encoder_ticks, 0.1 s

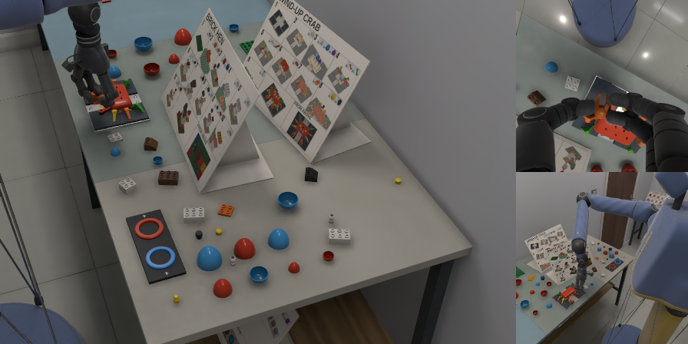R joints 89 17 -115 123 -69 -14 105, 505 7 882, -1 -1 -100, 2 100 -1, 16, tips 0 -21 158, 15 18 160, -15 17 160. Torso joints 816. Base. Camera -354 -1361 1999, 55 51 -66, 68 -73 1
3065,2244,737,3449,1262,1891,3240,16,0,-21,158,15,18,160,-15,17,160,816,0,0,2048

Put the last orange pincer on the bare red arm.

3044,2221,731,3417,1275,1874,3239,1,0,-19,157,15,16,159,-15,15,159,819,0,0,2048
